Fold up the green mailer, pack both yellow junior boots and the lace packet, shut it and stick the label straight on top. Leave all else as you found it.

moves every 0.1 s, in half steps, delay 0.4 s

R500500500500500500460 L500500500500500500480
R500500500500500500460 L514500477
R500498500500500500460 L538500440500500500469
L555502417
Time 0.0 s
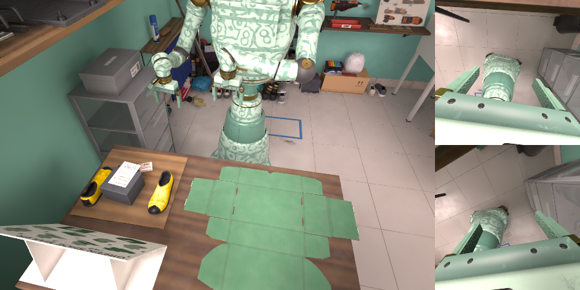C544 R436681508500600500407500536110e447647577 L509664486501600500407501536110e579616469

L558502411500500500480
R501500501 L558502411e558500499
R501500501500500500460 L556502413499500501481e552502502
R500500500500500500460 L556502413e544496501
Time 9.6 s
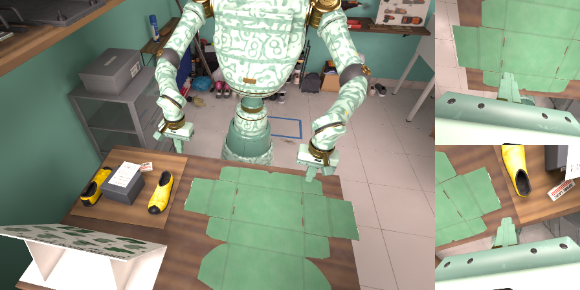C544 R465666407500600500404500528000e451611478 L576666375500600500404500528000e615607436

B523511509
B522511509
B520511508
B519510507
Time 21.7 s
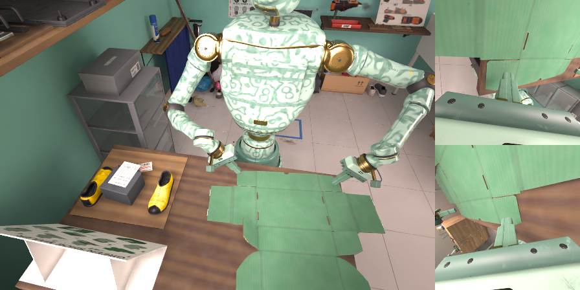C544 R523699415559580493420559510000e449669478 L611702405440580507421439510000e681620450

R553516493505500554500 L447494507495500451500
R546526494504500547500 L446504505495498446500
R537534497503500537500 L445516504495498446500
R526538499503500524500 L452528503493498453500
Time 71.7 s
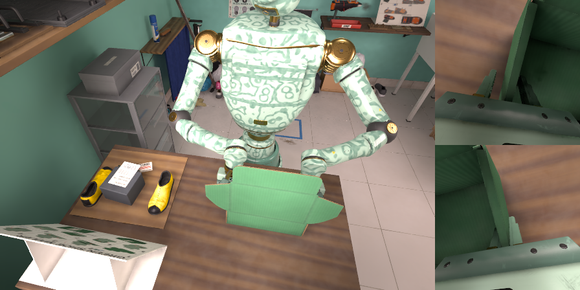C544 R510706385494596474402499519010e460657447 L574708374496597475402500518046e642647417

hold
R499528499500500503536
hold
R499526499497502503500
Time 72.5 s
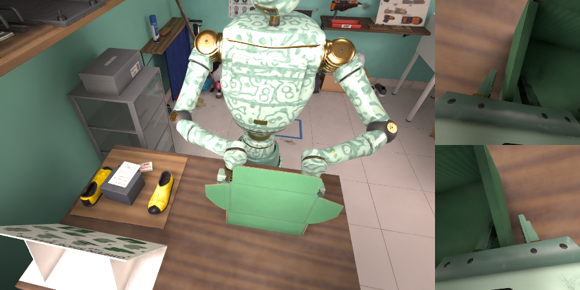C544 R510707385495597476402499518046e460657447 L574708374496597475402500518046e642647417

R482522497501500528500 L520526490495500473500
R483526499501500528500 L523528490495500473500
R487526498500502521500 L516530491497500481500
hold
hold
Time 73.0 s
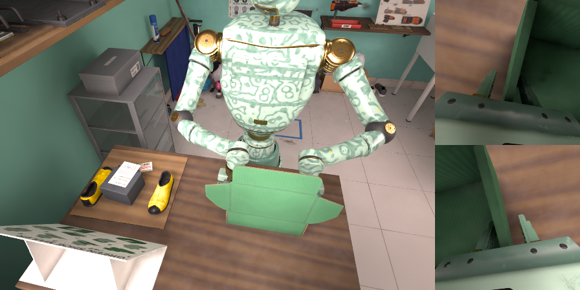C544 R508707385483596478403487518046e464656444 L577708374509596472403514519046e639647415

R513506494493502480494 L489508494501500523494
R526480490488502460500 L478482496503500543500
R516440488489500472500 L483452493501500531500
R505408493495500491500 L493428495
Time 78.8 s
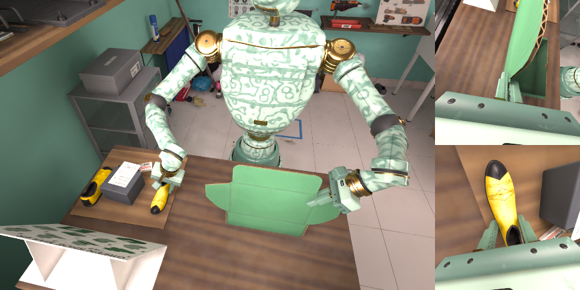C544 R444702395469595504406468513041e434645459 L564658352437576512519500598003e636633406

R501500501500500500490
hold
R500494500
R501462501
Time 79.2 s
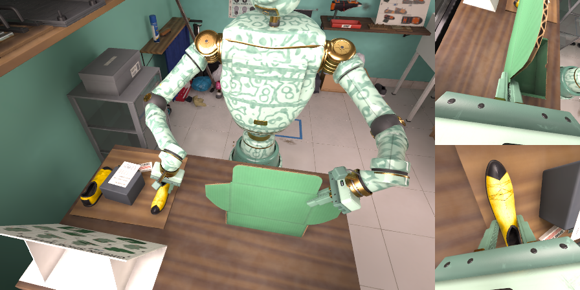C544 R444702395469595504406469513039e434645459 L564658352437576512519500598003e636633406

R502424506
R505408509
R511410509500498500500
R535426512500486500500
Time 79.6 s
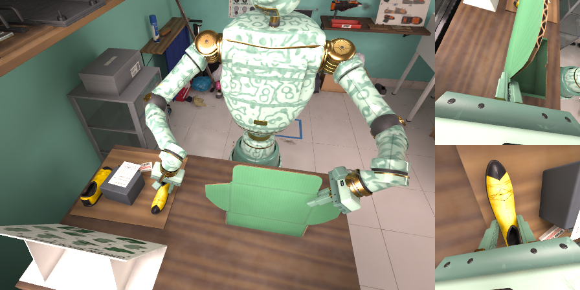C544 R444699395469595504406469513038e434644459 L564658352437576512519500598003e636633406

R560444514501470501500
R579466513501454501500
R587484511501444499500
R590494508501442499500
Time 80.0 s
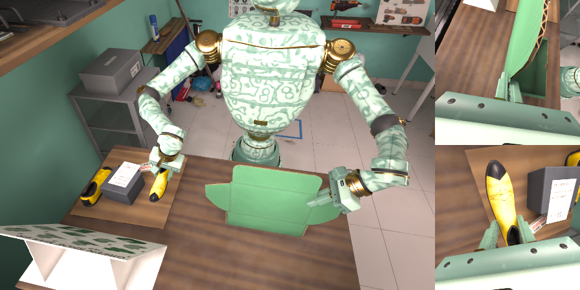C544 R448681397469595502405469509038e429635458 L564658352437576512519500598003e636633406

R592498501500440500500
R591498491500440500500
R590498484500440500500
R588498479500440500500
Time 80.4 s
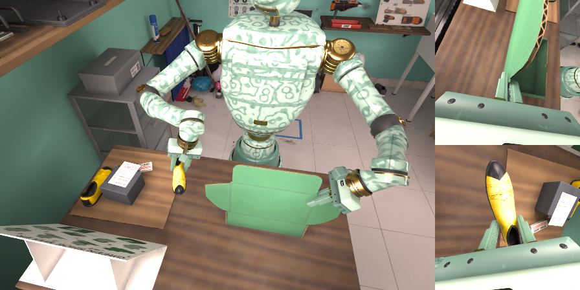C544 R467676399470595491409469471038e432635454 L564658352437576512519500598003e636633406

R587498474499440499500
R587498474499442499500
R587498474499442499500e561536481
R587498474499440499500e565538486
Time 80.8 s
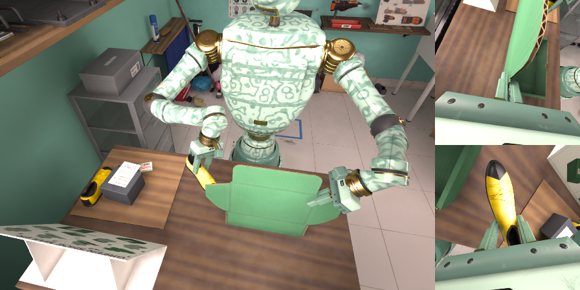C544 R489676394479595478436469430038e441640447 L564658352437576512519500598003e636633406

R587498474497444500500e566530484
R587500474497466500500e570516476
R587502474e576504471
R588504473e580498470
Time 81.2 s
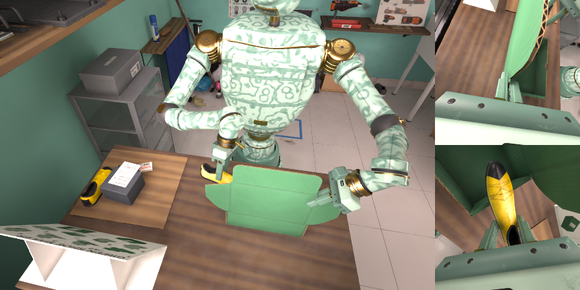C544 R508676388491595471473470409038e455648442 L564658352437576512519500598003e636633406

R588506473e581496474
R587508474e581494480
R579506475e575490485
R548502485
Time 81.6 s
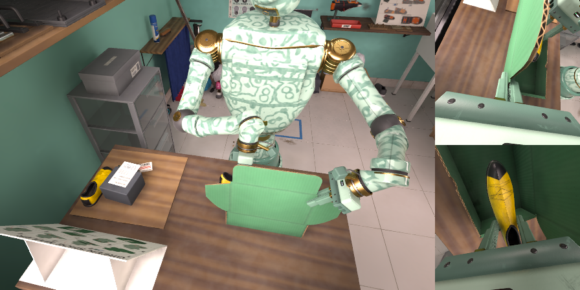C544 R527677382494595470483469407038e471649436 L564658352437576512519500598003e636633406

hold
R499498501
hold
R500504497
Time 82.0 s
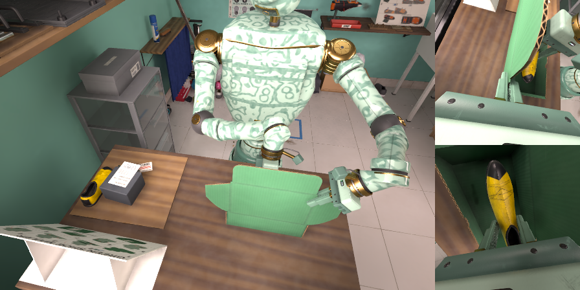C544 R541678377494595469482469407038e486647432 L564658352437576512519500598003e636633406

R498530489
R496556480
R494566476
R496568474
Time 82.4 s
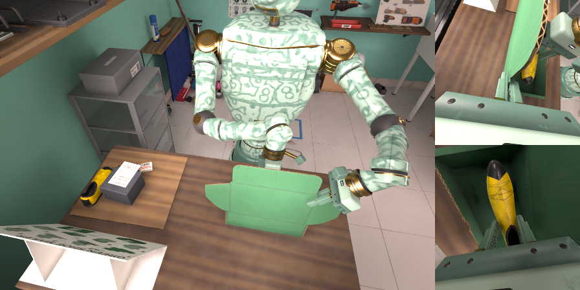C544 R541679377494595469482469407038e486648432 L564658352437576512519500598003e636633406

R496564477
R496558480
R497544484
R498530489500500500527
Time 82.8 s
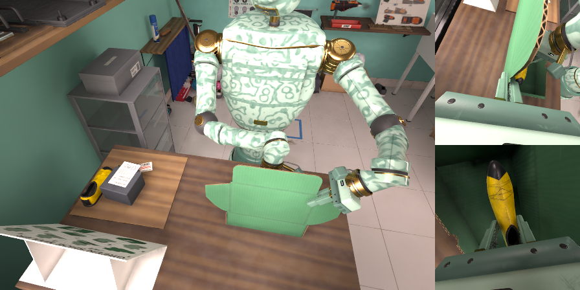C544 R540695371494595470482469407038e488650434 L564658352437576512519500598003e636633406

R499514496
hold
hold
hold
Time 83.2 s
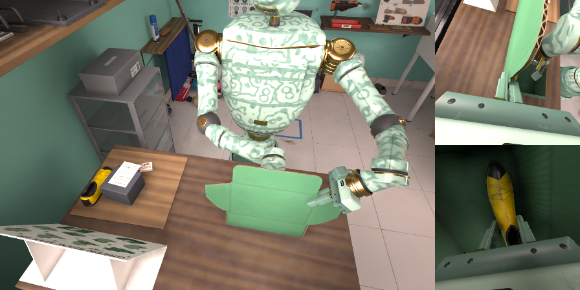C544 R539703368494595470482469407039e490651434 L564658352437576512519500598003e636633406

hold
R502456514
R504412529
R501396534
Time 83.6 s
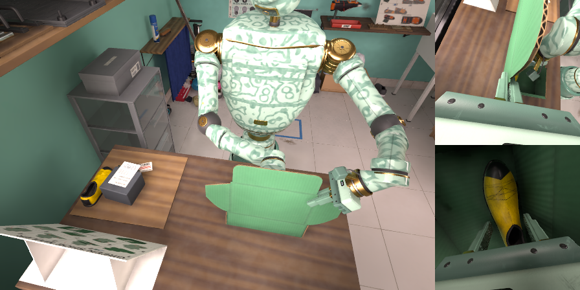C544 R539704368494595470482469407065e490651434 L564658352437576512519500598003e636633406

R491404535
R461426540e455492497
R429452544
R410474543
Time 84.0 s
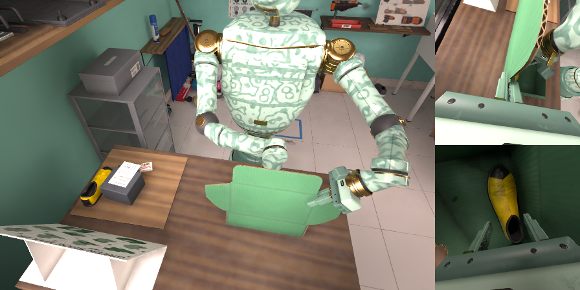C544 R539686374494595469482469407065e487650434 L564658352437576512519500598003e636633406

R404490542503502500500
R401496542502516496500
R398498539503530492500e411502544
R396498533502538490500e416498547
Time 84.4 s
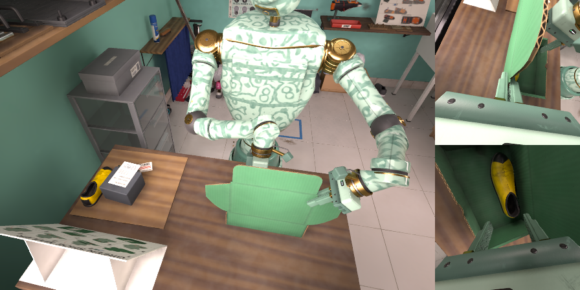C544 R526677382494595469482468407065e473650436 L564658352437576512519500598003e636633406

R395498529502540490500e419494550
R394500525502538490500e423490555
R394500522502538490503e430488559
R394500519502538490500e437486561
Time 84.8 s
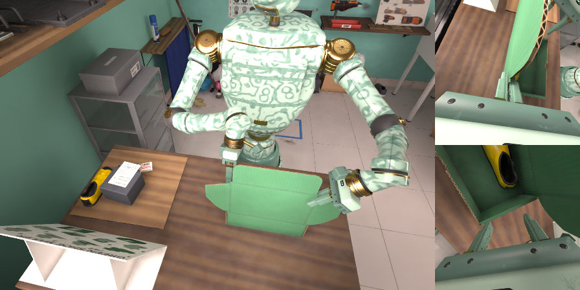C544 R501676391494595470460470413065e453651446 L564658352437576512519500598003e636633406

R394500519502538490500e442486562
R394502516502538490500
R393504512501538492500
R392504510501538492500
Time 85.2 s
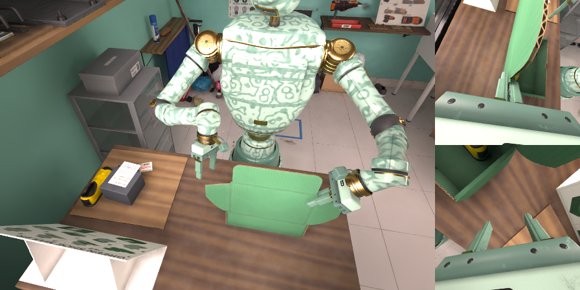C544 R481676396493596473437475426068e437649459 L564658352437576512519500598003e636633406

R394506510501538492503e468482555
R394506510499538490500e474484549
R393506509499538490500e475480544
R393506509501536492500e478480535
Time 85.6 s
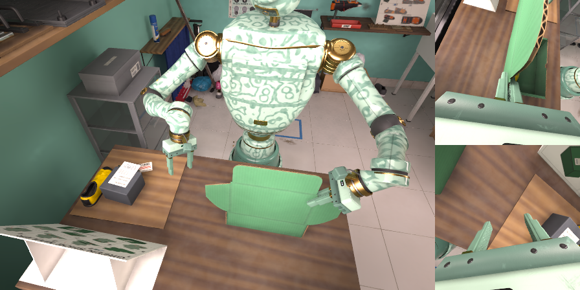C544 R457677399493597475417481448068e427644473 L564658352437576512519500598003e636633406

R393504509501536492500e484482530
R395504508499538490500
R396504509499538490500
R396506509501538492500
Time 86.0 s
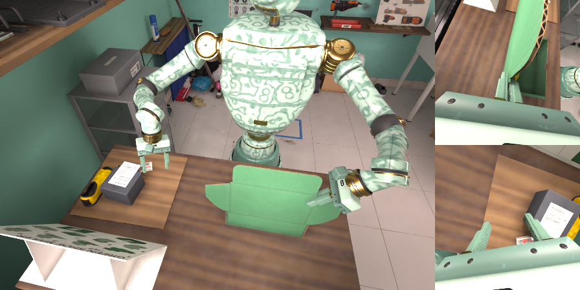C544 R434679401494597477404488473071e421640482 L564658352437576512519500598003e636633406

R393506509501536492500
R393506509500528494500
R395504508500518497500
R396506506
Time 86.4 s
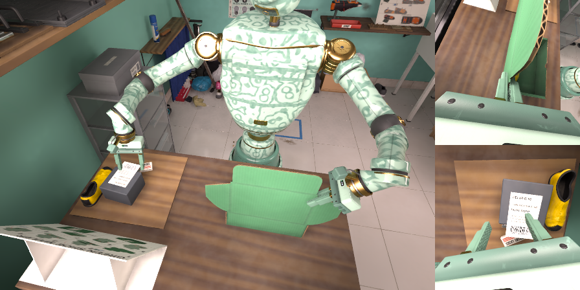C544 R410680403496598479400496502071e419636486 L564658352437576512519500598003e636633406

R403506508500502500500
R443502505
R482500500500500503500
hold
